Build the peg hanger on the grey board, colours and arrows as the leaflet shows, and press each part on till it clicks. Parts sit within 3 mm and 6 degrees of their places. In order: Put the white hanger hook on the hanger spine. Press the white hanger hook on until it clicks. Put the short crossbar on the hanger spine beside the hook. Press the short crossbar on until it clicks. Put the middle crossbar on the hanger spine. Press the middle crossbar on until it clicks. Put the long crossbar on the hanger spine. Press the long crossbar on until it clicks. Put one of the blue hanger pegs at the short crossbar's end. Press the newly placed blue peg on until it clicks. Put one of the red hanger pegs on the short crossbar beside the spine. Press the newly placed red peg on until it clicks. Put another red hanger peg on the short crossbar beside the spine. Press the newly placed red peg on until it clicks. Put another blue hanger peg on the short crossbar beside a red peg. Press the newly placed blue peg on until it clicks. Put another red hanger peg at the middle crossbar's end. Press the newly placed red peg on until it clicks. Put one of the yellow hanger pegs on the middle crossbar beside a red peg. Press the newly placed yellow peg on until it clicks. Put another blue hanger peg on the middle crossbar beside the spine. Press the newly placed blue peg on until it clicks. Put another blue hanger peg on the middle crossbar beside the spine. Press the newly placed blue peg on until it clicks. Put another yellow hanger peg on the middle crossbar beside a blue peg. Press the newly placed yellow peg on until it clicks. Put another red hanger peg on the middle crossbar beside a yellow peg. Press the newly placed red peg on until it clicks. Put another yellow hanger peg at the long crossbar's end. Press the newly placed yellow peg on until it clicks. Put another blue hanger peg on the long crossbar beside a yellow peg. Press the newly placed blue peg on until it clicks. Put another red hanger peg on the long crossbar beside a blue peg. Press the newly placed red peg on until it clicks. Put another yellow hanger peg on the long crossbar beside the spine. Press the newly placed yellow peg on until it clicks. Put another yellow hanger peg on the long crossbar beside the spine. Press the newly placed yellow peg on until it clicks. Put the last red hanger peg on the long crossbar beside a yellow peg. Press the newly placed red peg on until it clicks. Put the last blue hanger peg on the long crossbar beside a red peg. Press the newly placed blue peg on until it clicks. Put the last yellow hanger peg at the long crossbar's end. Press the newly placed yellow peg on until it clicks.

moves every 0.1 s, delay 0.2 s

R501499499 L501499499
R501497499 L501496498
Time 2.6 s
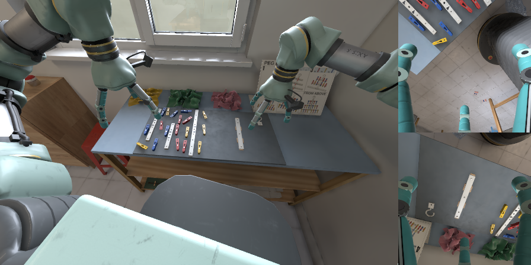C550 R560586344500600500404500529142t500418647i571541647m429541647e607536291 L450566328500600500596500472142t500582647i571459647m429459647e387535316

R500491499e499493501 L501491498e501492501
R500482498e499484501 L501482498e501483501
R500473498e499476501 L501473499e501475501
R501468498e498472501 L500468499e502471501
R501468498e498472501 L500468499e502472501
R501471499e498474501 L501471498e502474501
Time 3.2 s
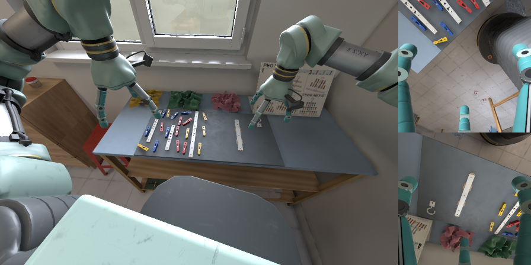C550 R560585344500600500404500529142t500418647i571541647m429541647e607535291 L450565328500600500596500472142t500582647i571459647m429459647e387534315

R500477499e499478501 L501476498e501478502
R500476499e499478501 L501476498e501477502
R500474498e499475501 L501474499e501475501
R501474498e499476501 L501474499e501475501
R501479498e499479501 L501478498e501478501
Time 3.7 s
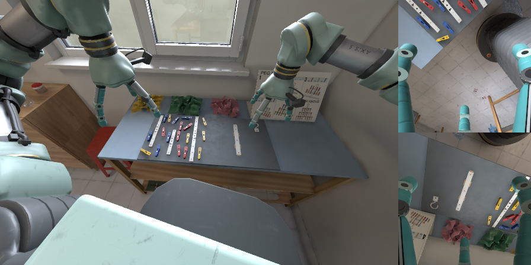C550 R560584344500600500404500529142t500418647i571541647m429541647e607535291 L450564328500600500596500472142t500582647i571459647m429459647e387534316

R501485498e500486502 L501485498e500485502
Re499493502
R501498499
hold
hold
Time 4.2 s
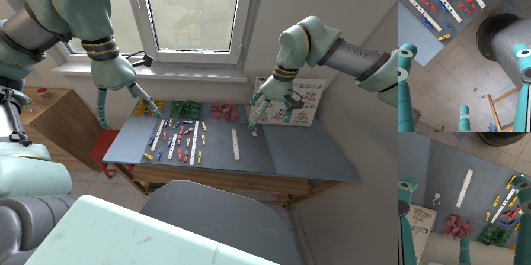C550 R560586344500600500404500529142t500418647i571541647m429541647e607536292 L450566328500600500596500472142t500582647i571459647m429459647e387535316

hold
hold
B501503502
B505510509
B510522520
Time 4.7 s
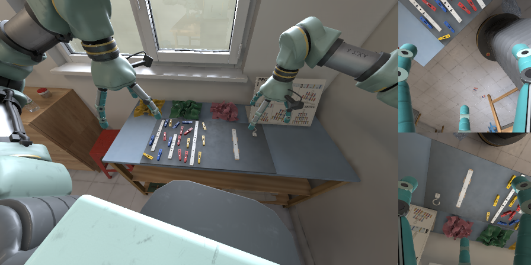C550 R560586344500600500404500529142t500418647i571541647m429541647e607536291 L450565328500600500596500472142t500582647i571459647m429459647e387535316

B515534530
B518544539
B522552547
B524559553
L499498497 B525563556
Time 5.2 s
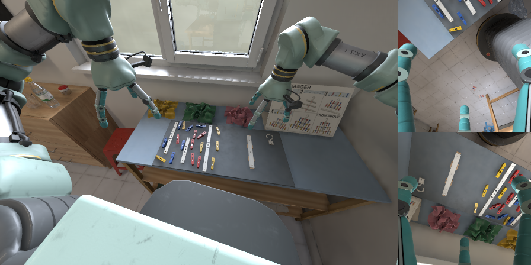C550 R559586344500600500404500529142t500418647i571541647m429541647e608536289 L449565329500600500596500472142t500582647i571459647m429459647e389535316

B525564557
B525562555
B524559552
B522553547
B518544540
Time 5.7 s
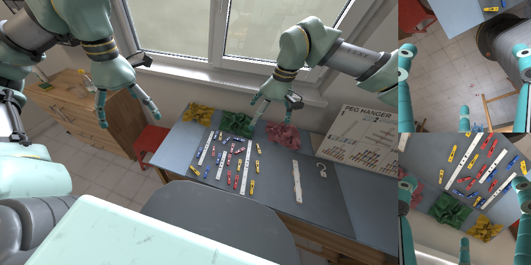C550 R560585343500600500404500529142t500418647i571541647m429541647e611536286 L450566327500600500596500472142t500582647i571459647m429459647e391535315

B514533530
B510522520
B505510509
hold
hold
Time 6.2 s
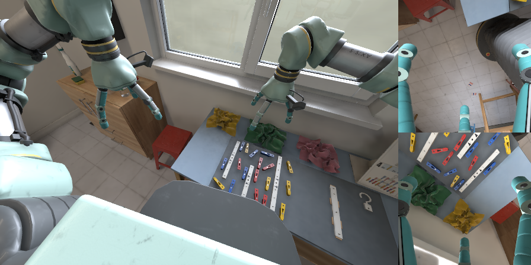C550 R562585343501600500404501529142t500418647i571541647m429541647e610536289 L451566327501600500596499472142t500582647i571459647m429459647e390534315

hold
hold
hold
hold
hold
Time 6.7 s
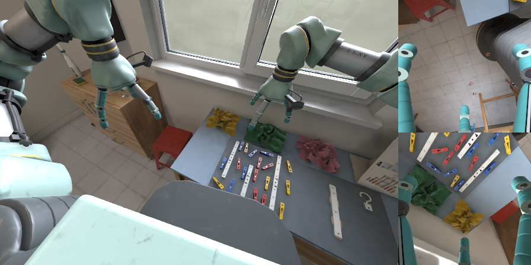C550 R560585344500600500404500529142t500418647i571541647m429541647e606536292 L450565328500600500596500472142t500582647i571459647m429459647e386535316

hold
hold
hold
hold
hold
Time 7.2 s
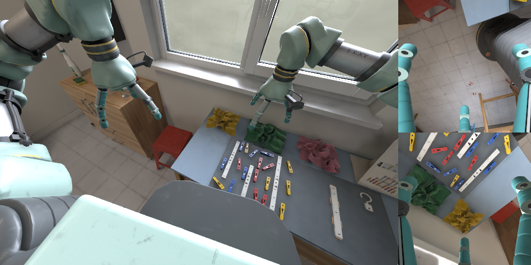C550 R561585344500600500404500529142t500418647i571541647m429541647e607536291 L450565328500600500596500472142t500582647i571459647m429459647e387535316

hold
hold
hold
hold
hold
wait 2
